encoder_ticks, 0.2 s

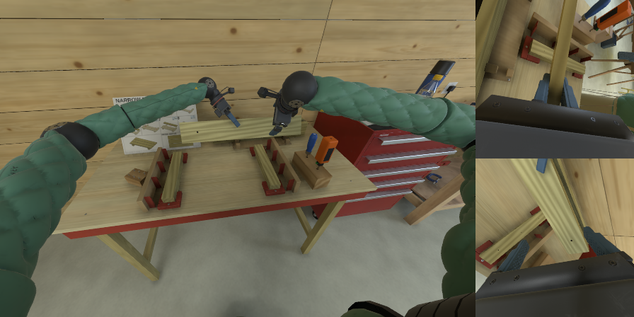R joints 91 61 -78 133 -123 87 -2, 697 -249 273, 69 -3 -73, 69 -28 67, 108. L joints 86 21 -81 78 -56 77 -28, 832 -120 191, -36 -59 -72, -90 1 44, 21. Torso joints 601. Base. Head -9 39. Camera 149 -17 551, 76 -12 -64, -16 -99 0
3087,2744,1161,3566,650,3036,2021,108,3026,2283,1124,2930,1413,2929,1730,21,601,0,0,2048,1946,2492

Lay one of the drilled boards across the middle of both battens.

3101,2677,1136,3565,632,3062,2034,108,3011,2331,1139,2964,1484,2979,1768,0,601,0,0,2048,1947,2492
